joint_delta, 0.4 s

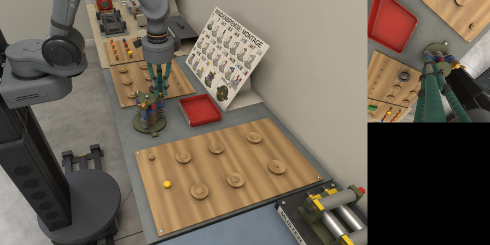R joints 42 -30 14 127 -11 45 -10, 448 -163 986, 0 1 -100, -24 -97 -1, 18. Torso joints 796. Base. Camera 247 -908 1549, 27 68 -68, 94 -35 1

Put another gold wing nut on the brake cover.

R485522496506500496605515
